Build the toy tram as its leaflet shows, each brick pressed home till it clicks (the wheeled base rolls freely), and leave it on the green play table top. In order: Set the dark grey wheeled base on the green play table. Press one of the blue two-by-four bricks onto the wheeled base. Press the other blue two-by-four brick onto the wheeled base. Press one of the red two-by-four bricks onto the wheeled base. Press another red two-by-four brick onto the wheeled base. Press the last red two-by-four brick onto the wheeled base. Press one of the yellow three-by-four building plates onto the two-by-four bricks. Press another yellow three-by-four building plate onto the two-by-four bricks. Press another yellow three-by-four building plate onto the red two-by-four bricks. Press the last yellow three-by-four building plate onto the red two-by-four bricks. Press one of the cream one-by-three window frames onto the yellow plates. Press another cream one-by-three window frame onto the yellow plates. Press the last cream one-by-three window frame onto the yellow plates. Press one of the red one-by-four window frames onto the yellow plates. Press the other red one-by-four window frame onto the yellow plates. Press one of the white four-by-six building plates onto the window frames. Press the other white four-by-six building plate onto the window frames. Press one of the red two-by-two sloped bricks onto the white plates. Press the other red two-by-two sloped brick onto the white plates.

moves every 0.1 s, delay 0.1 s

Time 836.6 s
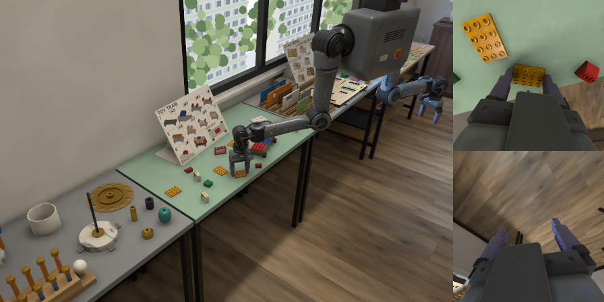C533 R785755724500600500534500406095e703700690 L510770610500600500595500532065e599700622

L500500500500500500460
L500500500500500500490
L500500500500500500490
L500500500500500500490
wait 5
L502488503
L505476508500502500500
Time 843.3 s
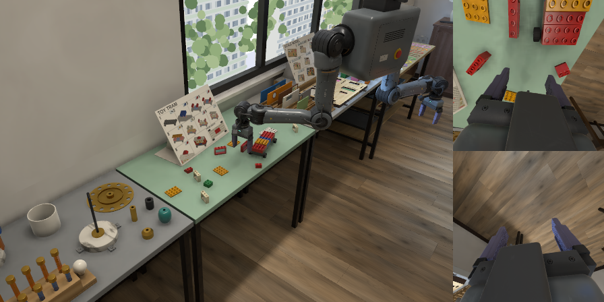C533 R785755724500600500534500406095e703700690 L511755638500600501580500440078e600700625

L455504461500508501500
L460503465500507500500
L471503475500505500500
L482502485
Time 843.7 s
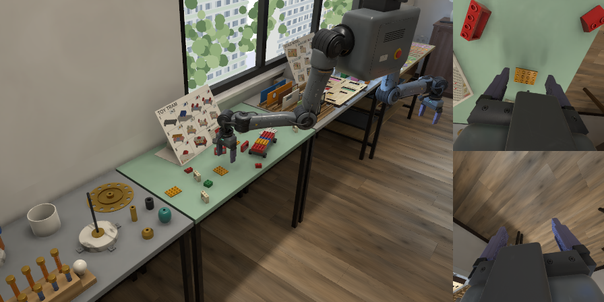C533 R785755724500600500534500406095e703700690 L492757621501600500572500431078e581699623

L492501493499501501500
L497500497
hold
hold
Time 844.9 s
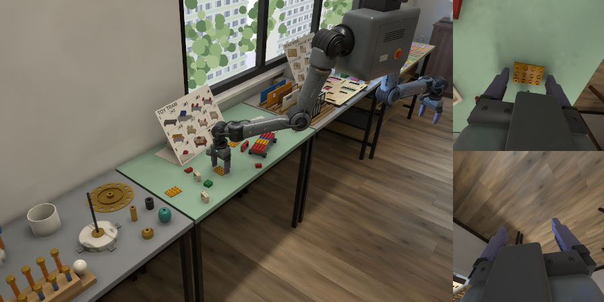C533 R785755724500600500534500406095e703700690 L487769616500600500570500429078e575697617

hold
hold
L500499500500500500460
L500500500500500500460
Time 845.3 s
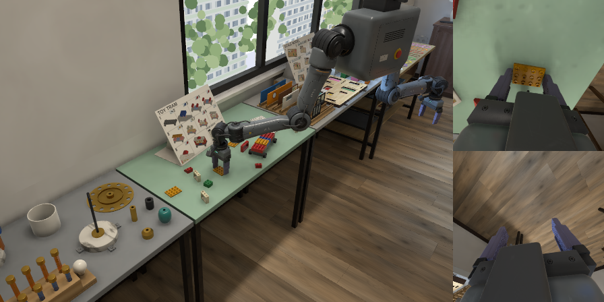C533 R785755724500600500534500406095e703700690 L487770616500600500570500429059e575697616

L500500500500500500490
L500500500500500500490
L500500500500500500490
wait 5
L501489502
L505478506500499500500
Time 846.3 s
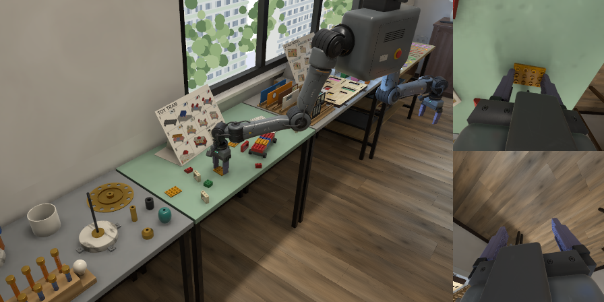C533 R785755724500600500534500406095e703700690 L488769616500600500570500429057e575697616

L517474518500497500500
L530474530500496500500
L539480537500495499500
L542486541500494499500
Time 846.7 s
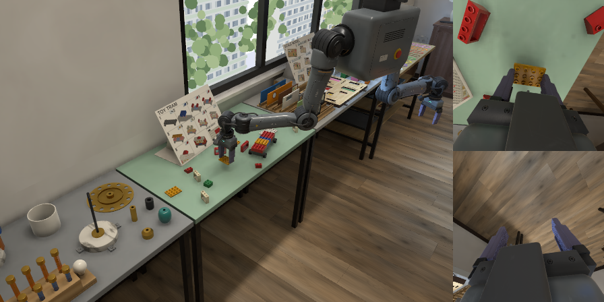C533 R785755724500600500534500406095e703700690 L497758626499600500574500432057e584699622

L543489542500492500500
L543491542501492499500e537500496
L543493542501492499500e532498492
L543493543500491500500
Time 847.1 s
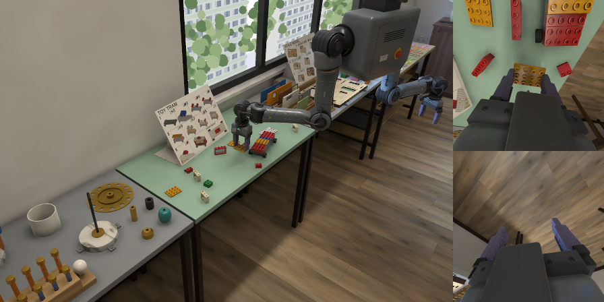C533 R785755724500600500534500406095e703700690 L515753645500600500581500441057e601700623

L543493543500492500500
L542494542500492499500
L541495542500493499500
L539497540501494500500
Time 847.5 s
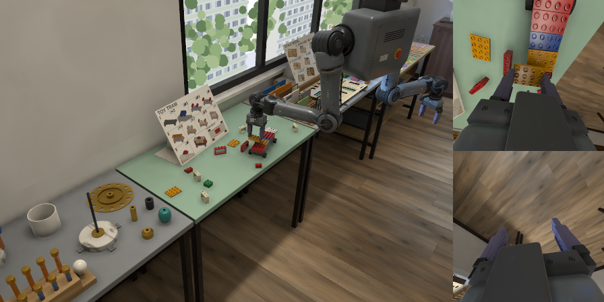C533 R785755724500600500534500406095e703700690 L534750664500600499588500452057e610699616

L532503531501496500500
L521509520500498500500
L509511510
L502510503
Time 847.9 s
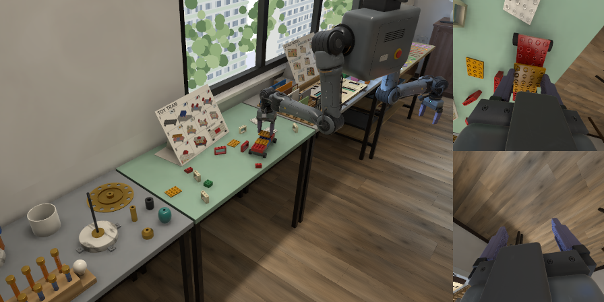C533 R785755724500600500534500406095e703700690 L546752676499600500590500457057e609699611

L500507501
L499505500
hold
hold
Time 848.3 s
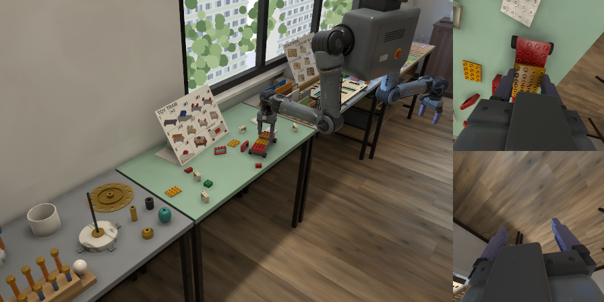C533 R785755724500600500534500406095e703700690 L546755676500600500590500457057e609699611

L500500500
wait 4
L500501499500499500500
L499501498
L499501497
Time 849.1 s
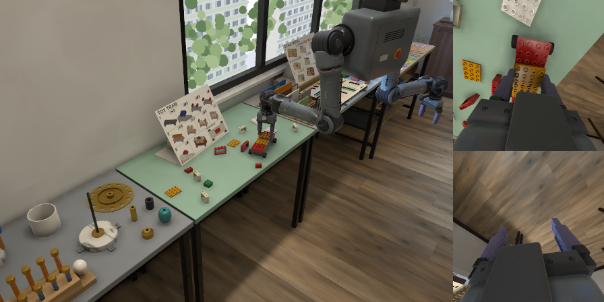C533 R785755724500600500534500406095e703700690 L546755676500600500590500457057e609699610

L499501498
L500502499
L500503500
L500503500
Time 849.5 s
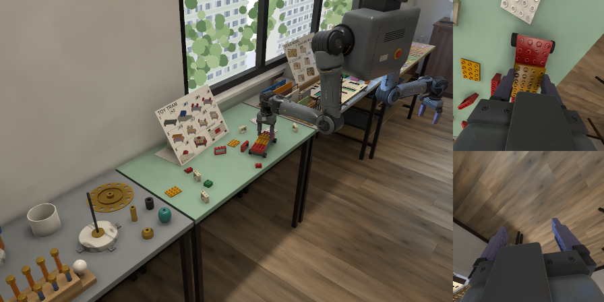C533 R785755724500600500534500406095e703700690 L546756675500600500591500458057e609699610

L500502500
L501504499
L502507498
L503511497
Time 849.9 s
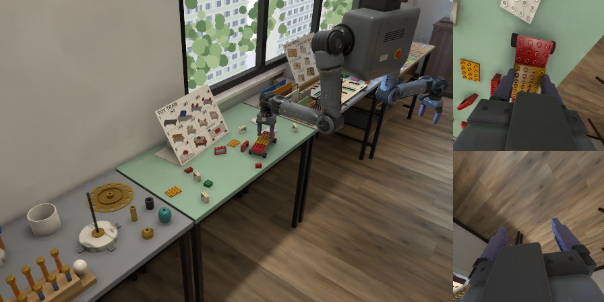C533 R785755724500600500534500406095e703700690 L546756675500600500591500458057e609698610

L505514495499500499500
L506518494
L507520494
L508518494
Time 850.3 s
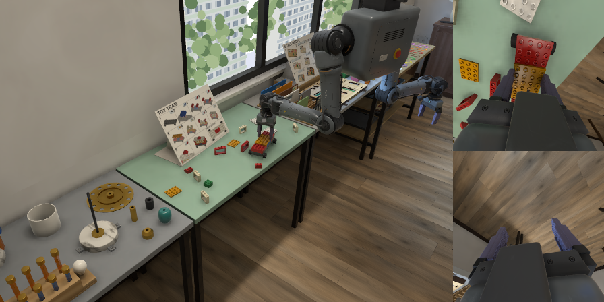C533 R784756724500600500534500406095e703700691 L546757675499600500591501458057e610698610

hold
hold
L505509498
L502502502499500499510
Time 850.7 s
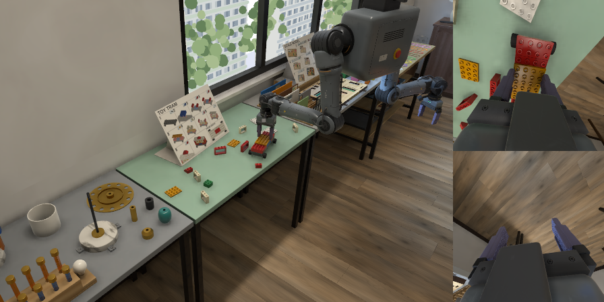C533 R784756724500600500534500406095e703700691 L546757674499600500591501458057e610698610

L501500502
L500500500500500500500
hold
L499499500500500500510
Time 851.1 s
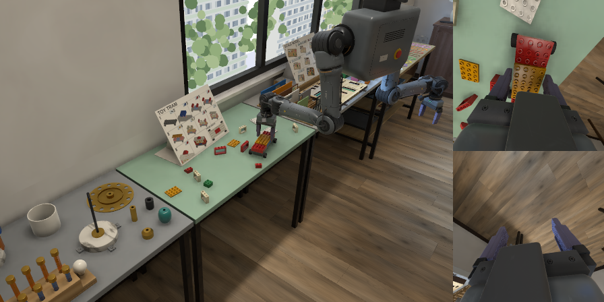C533 R785755724500600500534500406095e703700690 L546757675499600500591501458067e609699610

L496491502500497499500
L489485502500492499500
L475488504500480500500
L463494505500467500500
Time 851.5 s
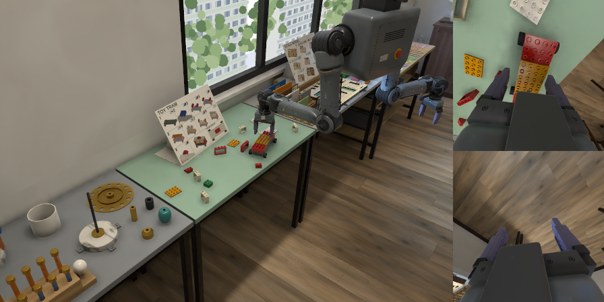C533 R785755724500600500534500406095e703700690 L542753676500600500594500467077e609699613

L459499506500460500500
L462503506500458500500
L464505505499458500500
L464505504499459500500
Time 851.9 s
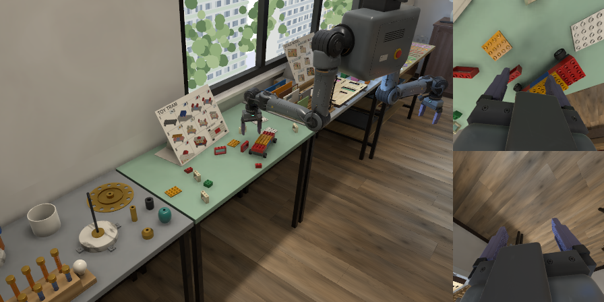C533 R785755724500600500534500406095e703700690 L525753678501600500596499527077e597700621

L461506505500460501500
L461507506500462501500
L469506505500472500500
L479505503500483500500
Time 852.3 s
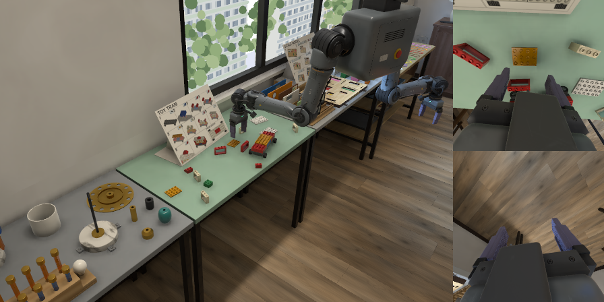C533 R785755724500600500534500406095e703700690 L508756680500600500564500576077e584699629

L489503501500492501500
L496501500500497501500
hold
hold
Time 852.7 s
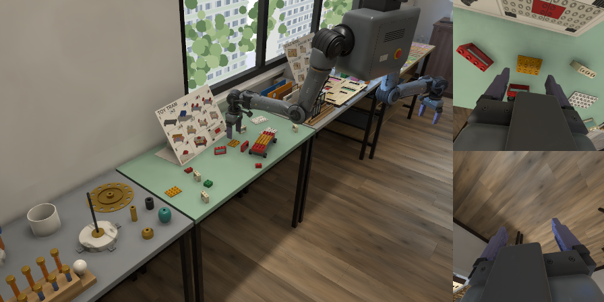C533 R785755724500600500534500406095e703700690 L504757681500600500555500584077e580698633

L500509500
L500518500500500500500
L500523500500499500500
L499524500500499500489
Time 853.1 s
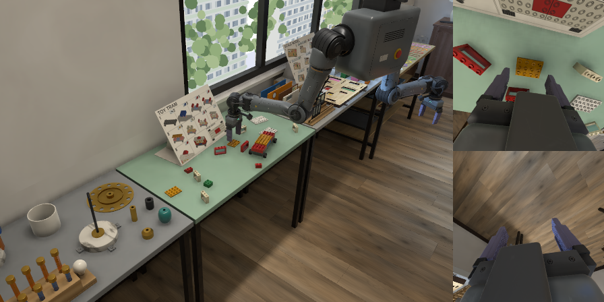C533 R785755724500600500534500406095e703700690 L504762681500600500555500584077e580698634

L500520501
L500513501
L500506500
hold
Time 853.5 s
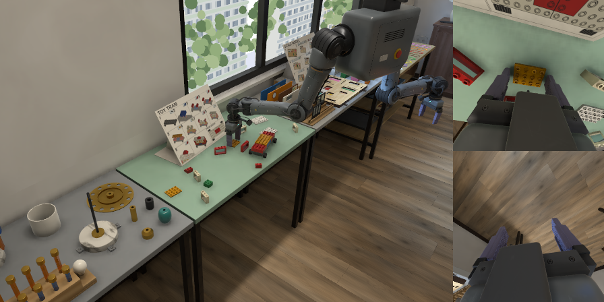C533 R785755724500600500534500406095e703700690 L504770681500600500554500584068e580697637

hold
L500500500500500500460
L500500500500500500460
L500500500500500500490
